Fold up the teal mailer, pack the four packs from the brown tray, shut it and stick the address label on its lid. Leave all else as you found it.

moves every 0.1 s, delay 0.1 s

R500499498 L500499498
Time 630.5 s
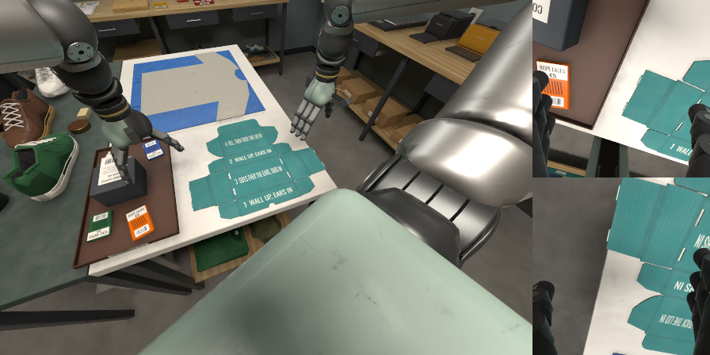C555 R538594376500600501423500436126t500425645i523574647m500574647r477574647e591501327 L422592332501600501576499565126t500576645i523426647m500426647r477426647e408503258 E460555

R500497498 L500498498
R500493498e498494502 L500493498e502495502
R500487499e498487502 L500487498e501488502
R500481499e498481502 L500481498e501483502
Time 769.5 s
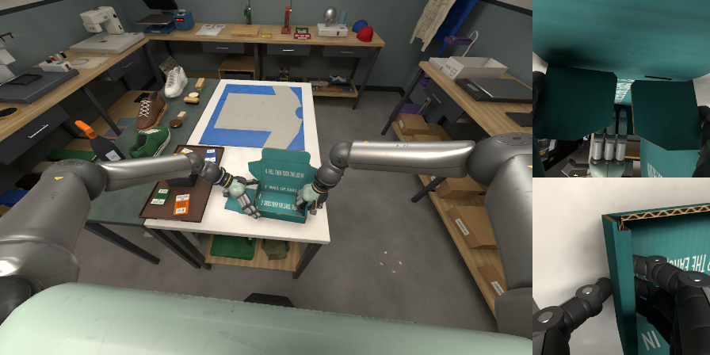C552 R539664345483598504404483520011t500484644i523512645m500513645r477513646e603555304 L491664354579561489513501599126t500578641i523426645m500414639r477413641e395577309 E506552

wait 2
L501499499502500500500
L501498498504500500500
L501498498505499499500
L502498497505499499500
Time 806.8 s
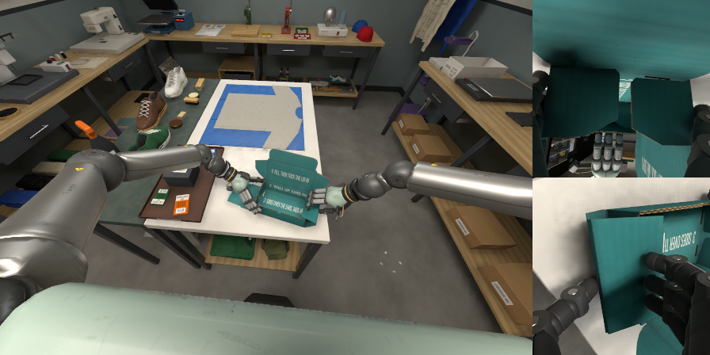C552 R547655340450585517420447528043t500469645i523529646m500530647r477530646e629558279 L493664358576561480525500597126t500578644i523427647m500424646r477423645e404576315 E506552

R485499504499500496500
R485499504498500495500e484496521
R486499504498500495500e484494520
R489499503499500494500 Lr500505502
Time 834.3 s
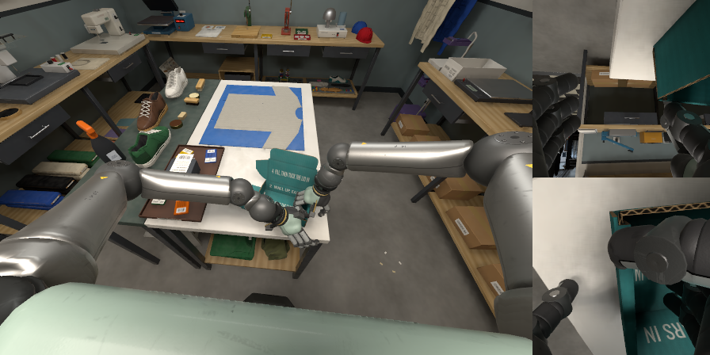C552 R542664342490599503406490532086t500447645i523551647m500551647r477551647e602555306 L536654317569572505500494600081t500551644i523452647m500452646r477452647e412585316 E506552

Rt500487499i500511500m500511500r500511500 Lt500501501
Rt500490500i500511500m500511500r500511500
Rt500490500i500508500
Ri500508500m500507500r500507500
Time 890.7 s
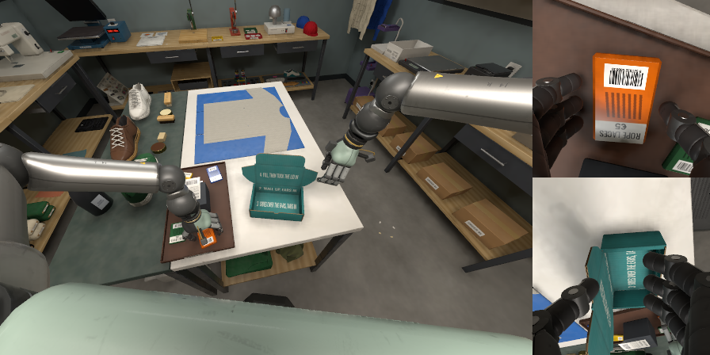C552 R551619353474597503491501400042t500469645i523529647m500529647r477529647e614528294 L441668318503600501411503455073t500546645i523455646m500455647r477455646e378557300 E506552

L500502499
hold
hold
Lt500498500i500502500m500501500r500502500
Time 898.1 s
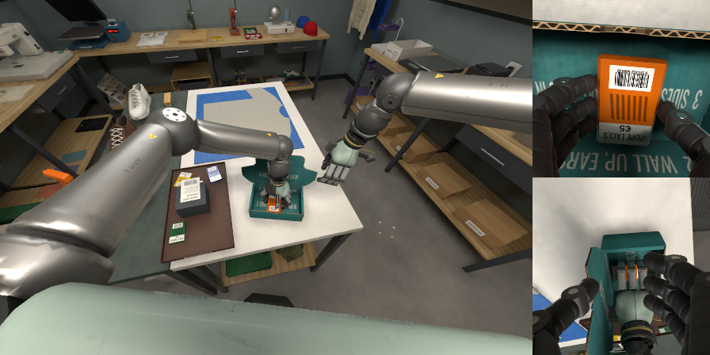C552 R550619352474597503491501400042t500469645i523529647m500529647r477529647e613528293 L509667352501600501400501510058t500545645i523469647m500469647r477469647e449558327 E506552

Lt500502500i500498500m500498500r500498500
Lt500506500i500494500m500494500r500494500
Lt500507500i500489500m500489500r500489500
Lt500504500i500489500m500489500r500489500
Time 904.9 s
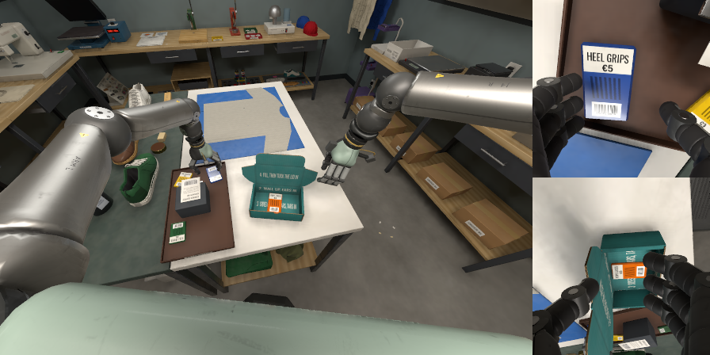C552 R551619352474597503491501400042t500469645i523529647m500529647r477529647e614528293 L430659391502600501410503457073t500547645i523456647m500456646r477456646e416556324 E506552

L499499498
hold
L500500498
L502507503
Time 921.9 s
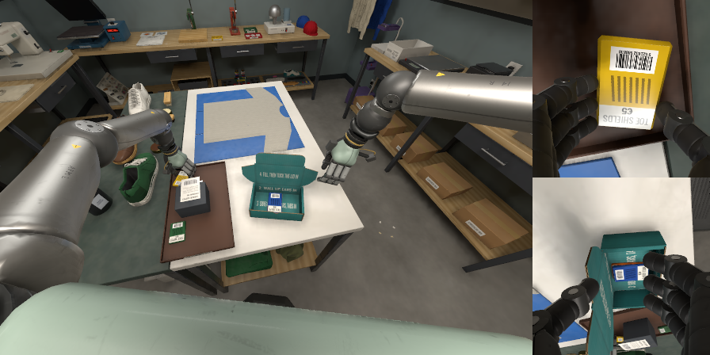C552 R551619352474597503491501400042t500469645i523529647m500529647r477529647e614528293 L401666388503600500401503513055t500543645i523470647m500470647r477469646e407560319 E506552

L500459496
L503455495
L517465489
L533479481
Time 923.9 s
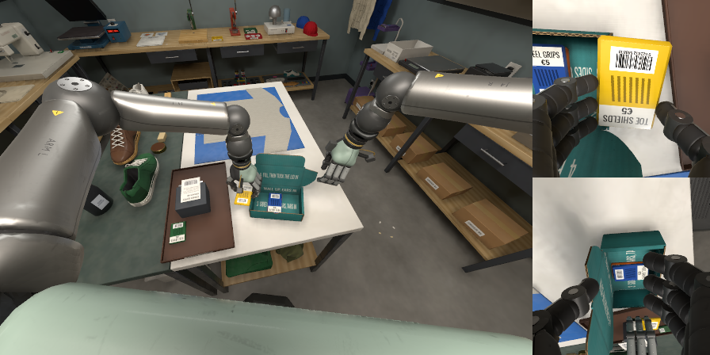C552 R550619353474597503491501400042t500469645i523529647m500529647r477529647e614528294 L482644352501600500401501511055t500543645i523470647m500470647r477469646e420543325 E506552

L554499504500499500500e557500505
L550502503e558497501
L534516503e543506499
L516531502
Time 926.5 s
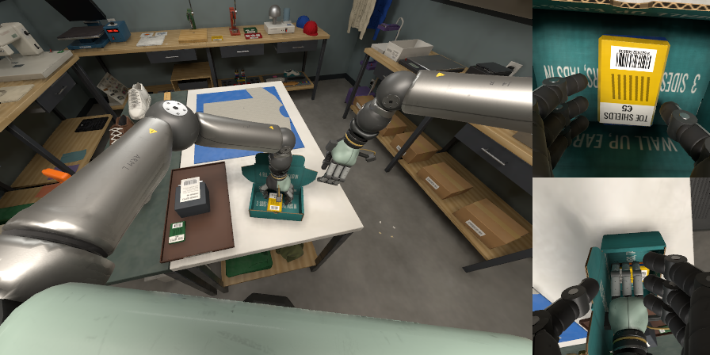C552 R550619352474597503491501400042t500469645i523529647m500529647r477529647e613528293 L510662355501600500400501510069t500547645i523460647m500460647r477460647e451554327 E506552

L499487499t500497500m500499500
L498476499
L496467498
L491463498
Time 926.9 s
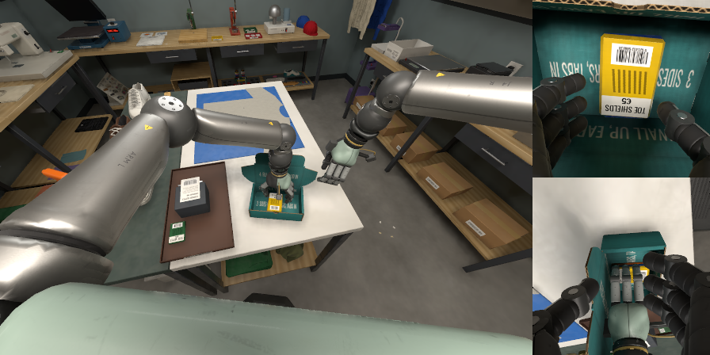C552 R550619352474597503491501400042t500469645i523529647m500529647r477529647e613528293 L510657355501600500400501510067t500544645i523459647m500459647r477459647e450551327 E506552

L476470497500499500500
L460480496500498500500
L449489496500497500500
L445495495500497500500
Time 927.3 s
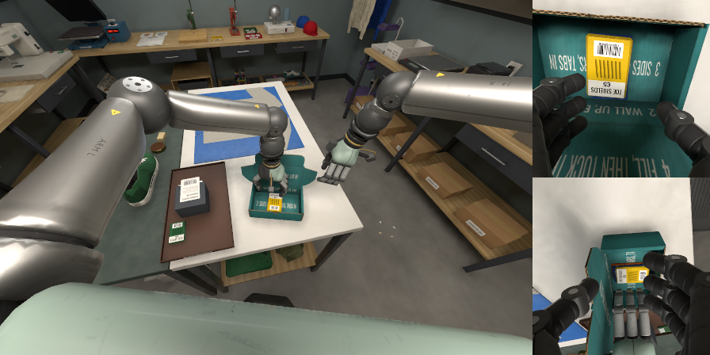C552 R550619352474596503491501400042t500469645i523529647m500529647r477529647e613528293 L500645354501600500400501508067t500544645i523459647m500459647r477459647e437544328 E506552

L446499493499497500500
L447499492499496500500
L448499488500496500500e455497486
L450499484500496500500e455496483
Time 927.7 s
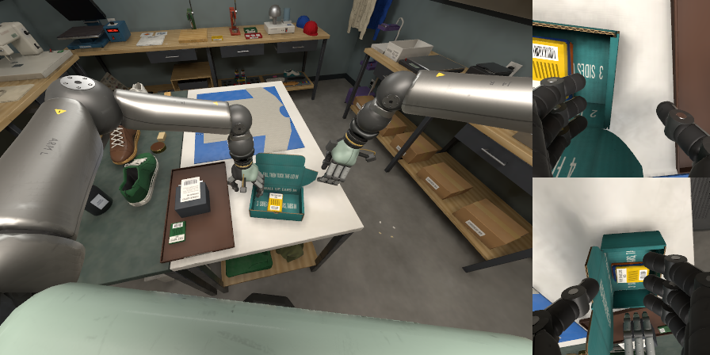C552 R551619352474597503491501400042t500469645i523529647m500529647r477529647e614528293 L478644351501600500400501503067t500544645i523459647m500459647r477459647e416542324 E506552

L451499480500495500500e456499480
L452500477500495500500e457502477
L453499476500495500500e456501473
L452499475500495500500e459502470
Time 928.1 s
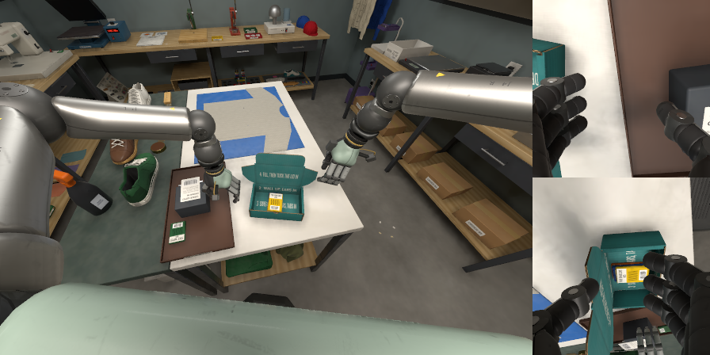C552 R551619352474597503491501400042t500469645i523529647m500529647r477529647e614528293 L457644344502600501400502496067t500544645i523459647m500459647r477459647e395541315 E506552

L453500475500495500500e460502467
L454500475499495500500e461504464
L453500475499495500500e464504461
L453500475500495500500e466505457
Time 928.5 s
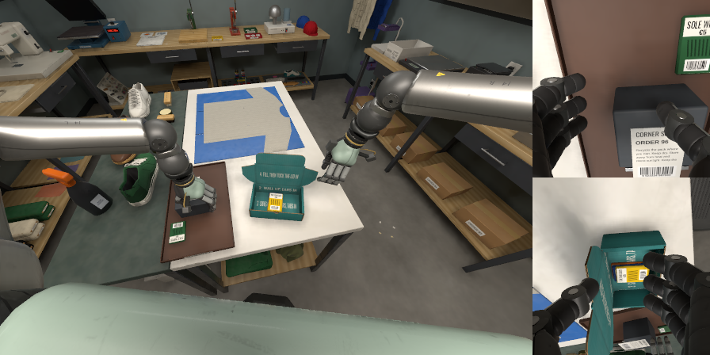C552 R551618353474597503491501400042t500469645i523529647m500529647r477529647e614528294 L436644333502600501401502489067t500544645i523459647m500459647r477459647e377543299 E506552

L454500476500495500500e468506454
L455503476500495500500e473509454
L468515482500496500500e483511469
L481527489500497500500e494509487
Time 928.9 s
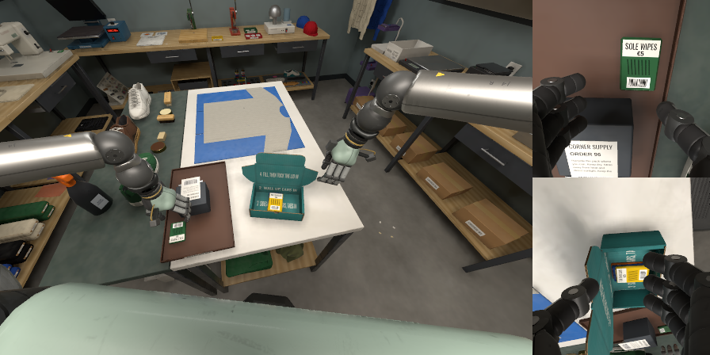C552 R551618353474597503491501400042t500469645i523529647m500529647r477529647e614528294 L416645323503600501402503481067t500544645i523459647m500459647r477459647e363546278 E506552

L491530495
L499524499
L501514499
L501504498
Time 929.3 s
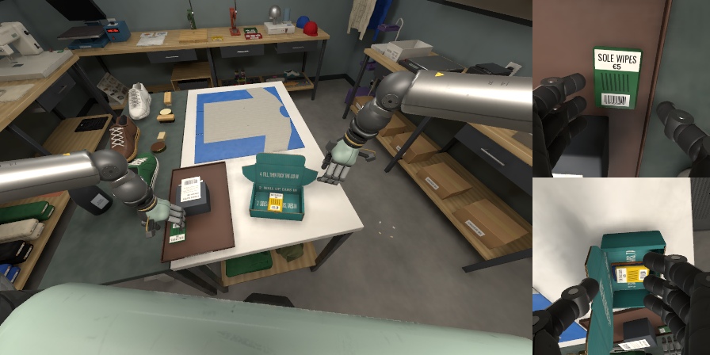C552 R551618353474597503491501400042t500469645i523529647m500529647r477529647e614528294 L411655321503600501402503479067t500544645i523459647m500459647r477459647e362549276 E506552

hold
hold
hold
hold
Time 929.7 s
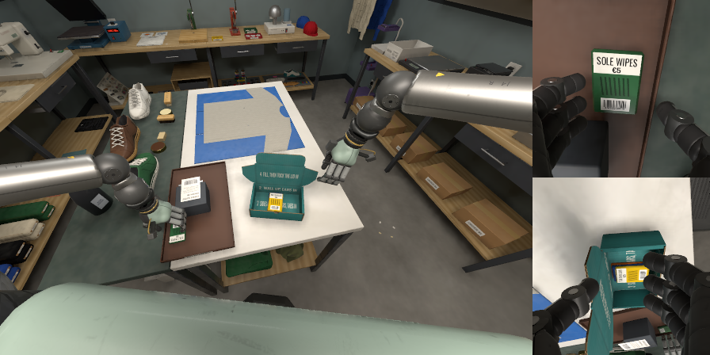C552 R551618353474597503491501400042t500469645i523529647m500529647r477529647e614528294 L411658320503600501402503479067t500544645i523459647m500459647r477459647e361549276 E506552

L502499501
hold
L502499499
hold
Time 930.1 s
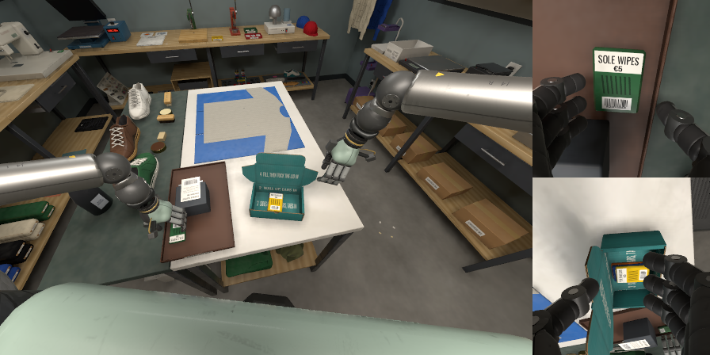C552 R551619353474597503491501400042t500469645i523529647m500529647r477529647e614528294 L411658321503600501402503479067t500544645i523459647m500459647r477459647e362549277 E506552

hold
hold
L506506500
L511514501500499500500
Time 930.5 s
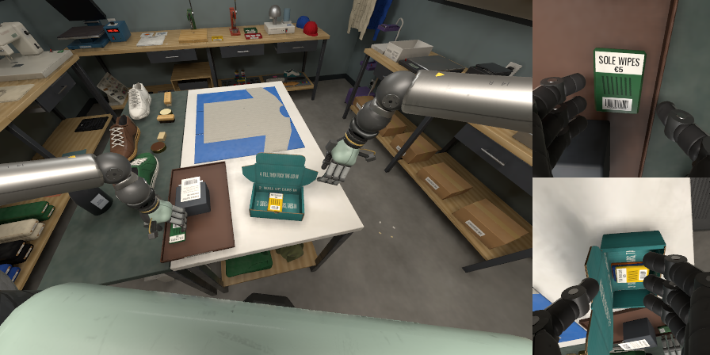C552 R551618353474597503491501400042t500469645i523529647m500529647r477529647e614528294 L411658321503600501402503479067t500544645i523459647m500459647r477459647e362549277 E506552

L510519500500498500500
L506519499
L503515499
L501510499
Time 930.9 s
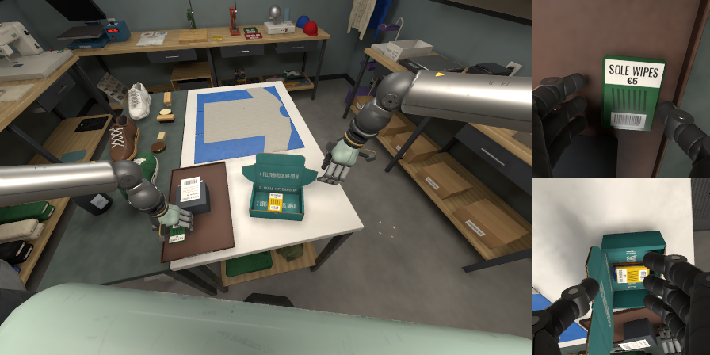C552 R551619353474597503491501400042t500469645i523529647m500529647r477529647e614528294 L415666321503600501403503477067t500544645i523459647m500459647r477459647e365552282 E506552

L500505499
hold
hold
hold
L501501499
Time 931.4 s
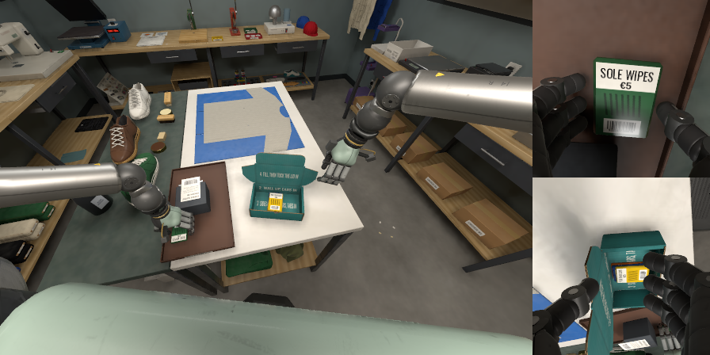C552 R551619353474597503491501400042t500469645i523529647m500529647r477529647e614528294 L415668321502600501403502477067t500543645i523459647m500459647r477459647e365553284 E506552

hold
L500501499t500499501
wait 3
Lt500496500i500503500m500503500r500503500
Lt500495500i500505500m500505500r500505500
hold
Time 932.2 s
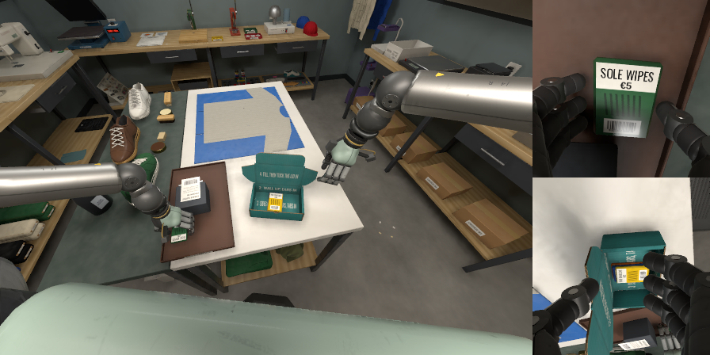C552 R551619353474597503491501400042t500469645i523529647m500529647r477529647e614528294 L415668321502600501403502477066t500543645i523459647m500459647r477459647e365553284 E506552

L501502499t500495500i500505500m500505500r500505500
Lt500495500i500505500m500505500r500505500
Li500505500m500505500r500505500
Li500505500m500505500r500505500
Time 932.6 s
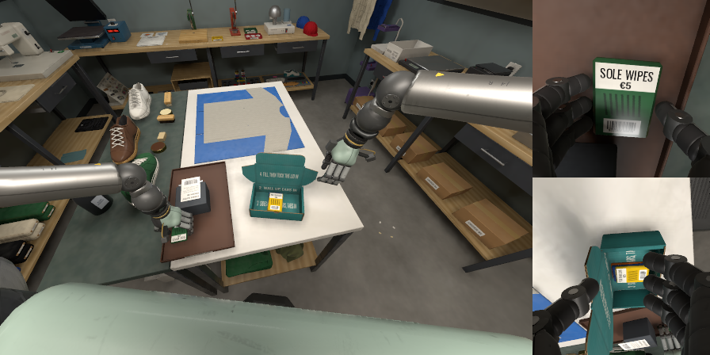C552 R551619353474597503491501400042t500469645i523529647m500529647r477529647e614528294 L415668321502600501403502477060t500542645i523464647m500465647r477465647e365553284 E506552

Lt500499500i500505500m500505500r500505500
Li500506500m500505500r500500499
L500503499t500499500m500500499r500499500
Li500501500m500501500r500501500
Lt500493500i500502500m500503500r500504500
Lt500487499i500505499m500506499r500507499
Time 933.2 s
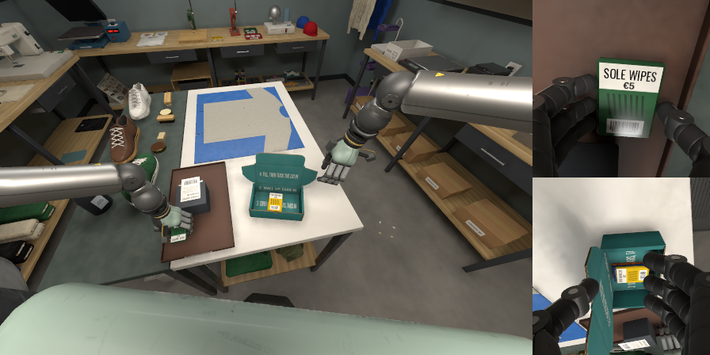C552 R551619353474597503491501400042t500469645i523529647m500529647r477529647e613528294 L415668321502600501403502477058t500544645i523469647m500468647r477468647e365553284 E506552

L500502499t500484499i500507499m500507499r500507499
hold
Li500507499m500507499r500507499
L501503499t500485498
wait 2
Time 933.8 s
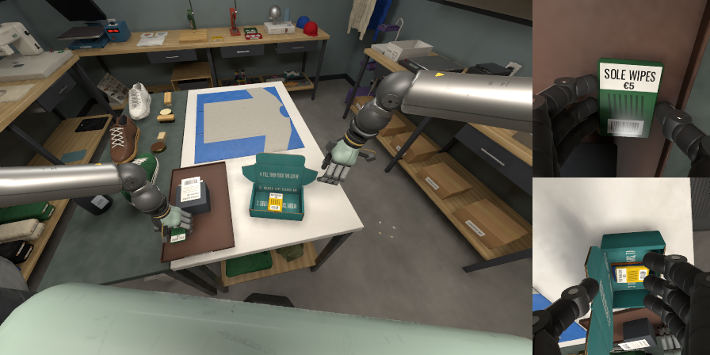C552 R551619353474597503491501400042t500469645i523529647m500529647r477529647e614528294 L415668321502600501403502477053t500541645i523470647m500470647r477471646e366553284 E506552

hold
L500494499
L500486499
L500476499
L501468499
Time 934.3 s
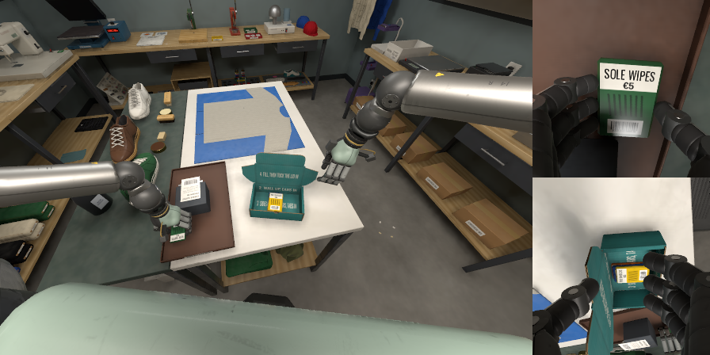C552 R551619353474597503491501400042t500469645i523529647m500529647r477529647e614528294 L415665321503600501403503477052t500540645i523470647m500471647r477471647e365552282 E506552

L505460501
L511457504500501500500
L525465512500504501500
L538478520500506501500e524485541
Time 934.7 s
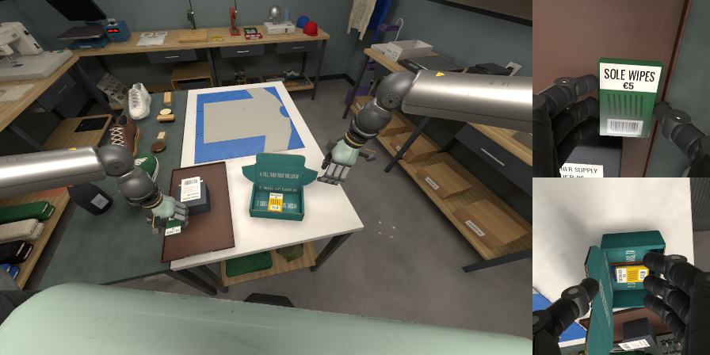C552 R551618353474597503491501400042t500469645i523529647m500529647r477529647e614528294 L417650322503600501403504478052t500540645i523470647m500471647r477471647e363548279 E506552

L547488525499506501500
L549495525499506501500i500507498m500507498r500507498
L550499523500507500500
L549499523501506500500
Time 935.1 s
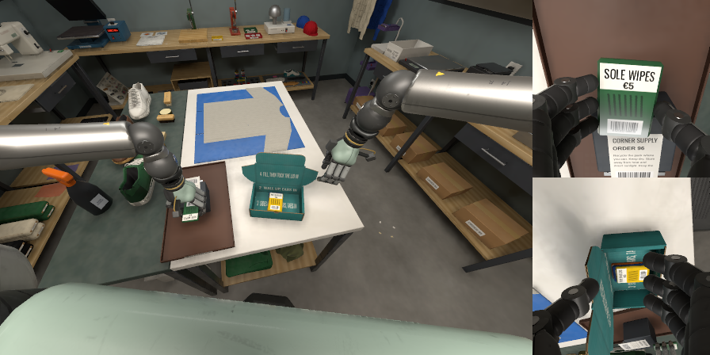C552 R551618353474597503491501400042t500469645i523529647m500529647r477529647e614528294 L435643332502600500401502486052t500540645i523470647m500471647r477471647e376543298 E506552

L550498524500506500500e547496539
L549498524500507500500e550495535
L550498524501507500500
L550499522501506500500
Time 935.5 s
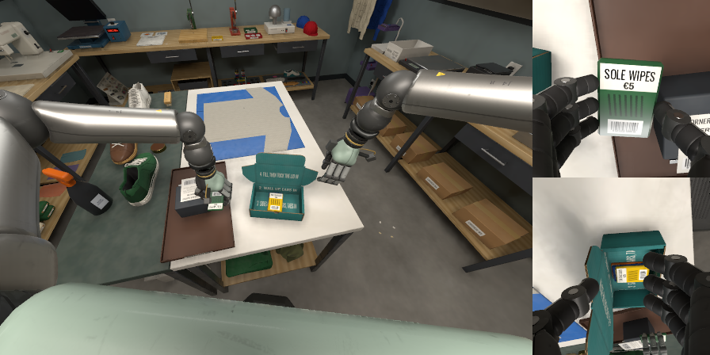C552 R551618353474597503491501400042t500469645i523529647m500529647r477529647e614528294 L453643341502600500400502495052t500540645i523471646m500471646r477471646e395541314 E506552

L552499516500505500500
L553498510500505500500
L554498505501504500500
L554499501501503500500e553503511
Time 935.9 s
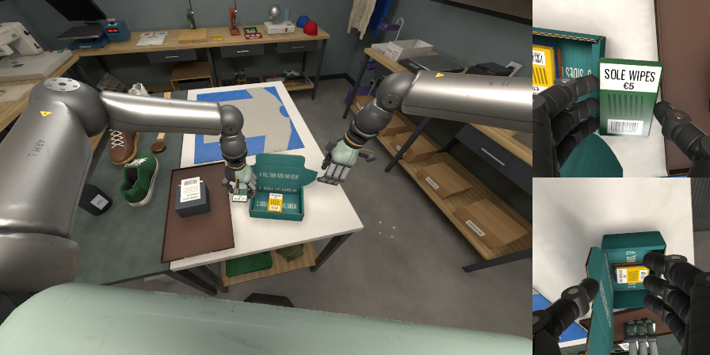C552 R551619352474597503491501400042t500469645i523529647m500529647r477529647e614528293 L479643350501600499400501505052t500540645i523471646m500471646r477471646e416543324 E506552

L555500499501503500500e554501508
L552501499501503500500
L542512499
L527524500500501500500
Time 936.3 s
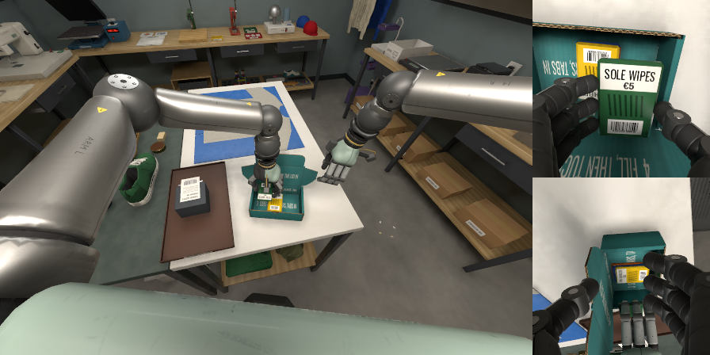C552 R550618352474597503491501400042t500469645i523529647m500529647r477529647e613528293 L499643351501600500400501509052t500540645i523471646m500471646r477471646e438543328 E506552

L512529501
L503529501
L498523500
L499516499
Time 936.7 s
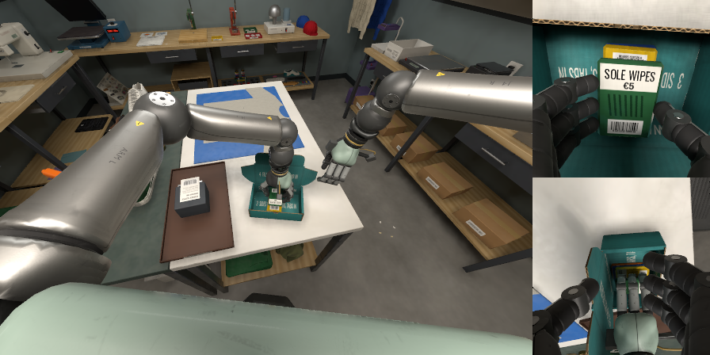C552 R550618352474597503491501400042t500469645i523529647m500529647r477529647e613528293 L510655352500600500401500510052t500540645i523471646m500471646r477471646e448551327 E506552

L500507499
hold
hold
hold
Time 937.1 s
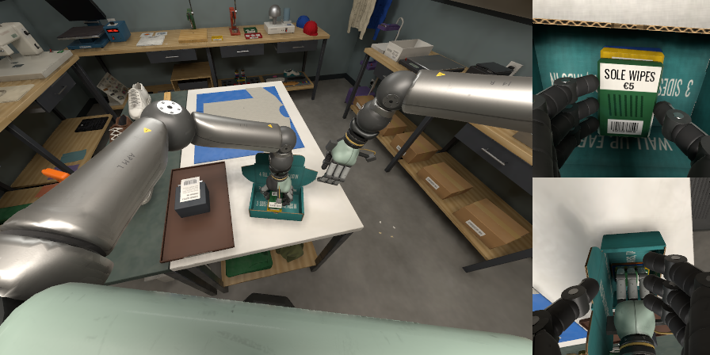C552 R550618352474597503491501400042t500469645i523529647m500529647r477529647e613528293 L510660352500600500401500510052t500540645i523471646m500471646r477471646e449555327 E506552

hold
hold
L498499499
L497499498
L497499498
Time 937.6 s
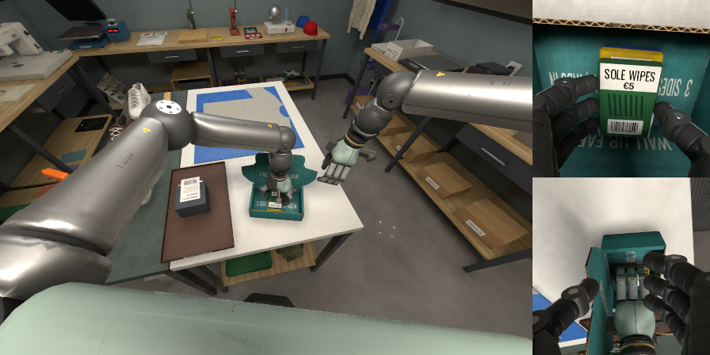C552 R550618352474597503491501400042t500469645i523529647m500529647r477529647e613528293 L510660352500600500401500510052t500540645i523471646m500471646r477471646e449555327 E506552

hold
hold
Lt500488498i500505499m500506499r500505499
Lt500495500i500502500m500502500r500502500
Lt500501500i500499500m500499500r500499500
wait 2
Lt500501500i500499500m500499500r500499500
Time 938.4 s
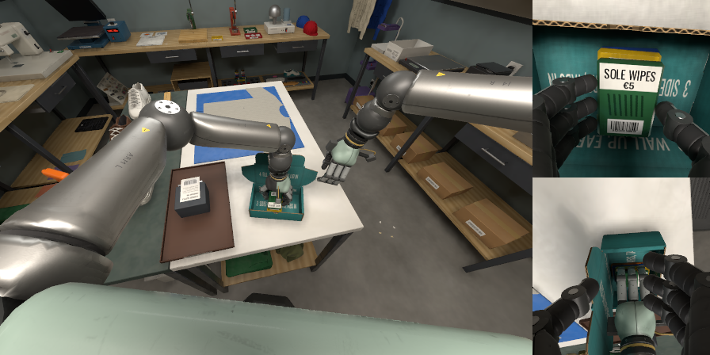C552 R550618352474597503491501400042t500469645i523529647m500529647r477529647e613528293 L509660352500600500401500510056t500543645i523469646m500469646r477469646e448554327 E506552

Lt500502500i500498500m500498500r500498500
Lt500503500i500496500m500496500r500496500
Li500497500m500497500r500497500
Lt500501500i500495500m500495500r500495500
Lt500499500i500495500m500495500r500495500
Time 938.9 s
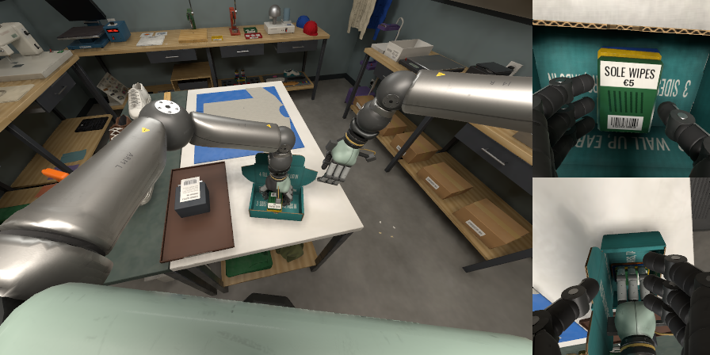C552 R550618352474597503491501400042t500469645i523529647m500529647r477529647e613528293 L509660352500600500401500510061t500545645i523466646m500466646r477466646e448554327 E506552

L499498499t500497500
L499497499r500497500
L499488499t500496500
L498478499m500499500
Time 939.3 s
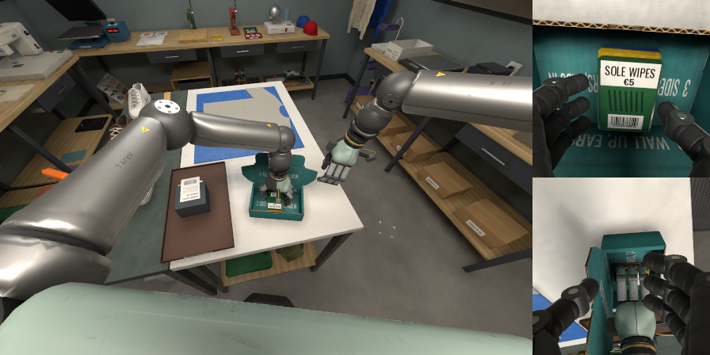C552 R550618352474597503491501400042t500469645i523529647m500529647r477529647e613528293 L509659352500600500401500510064t500544645i523462646m500462646r477462646e448554327 E506552

L496467499501503499500t500498500e492478502
L493461499501506499500e488472501
L485465501501515498500
L477475502502524497500
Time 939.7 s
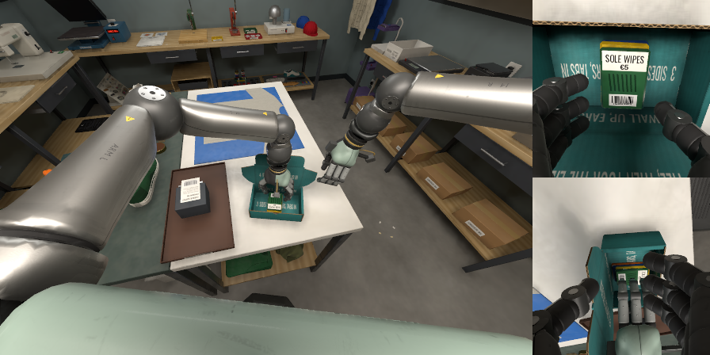C552 R550619353474596503491501400042t500469645i523529647m500529647r477529647e613528293 L508647352502600501401501515062t500541645i523461646m500461646r477461646e444546328 E506552

L482484503502519497500
L492495500
L498500499500501500500
hold
